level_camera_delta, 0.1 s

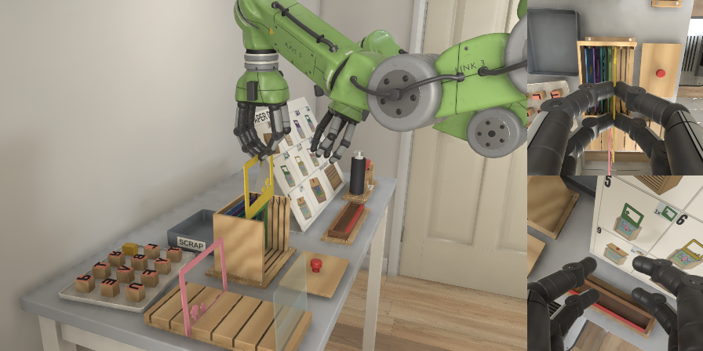R 144 247 1008, -42 91 -5, -11 0 99, 34, tips 18 -25 147, 18 25 147, -18 25 147, -18 -25 147. L 0 194 802, 2 100 8, 92 1 -40, 0, tips 19 4 146, 18 -6 146, -18 -6 145, -18 5 145. Base. Camera 427, 0 29 96, 100 -1 0

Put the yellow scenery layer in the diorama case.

R500500500500500500501t500500500i500500500m500500500r500500500 L501514502497500501500t500466475i500545460m500543464r500457464 B500500500
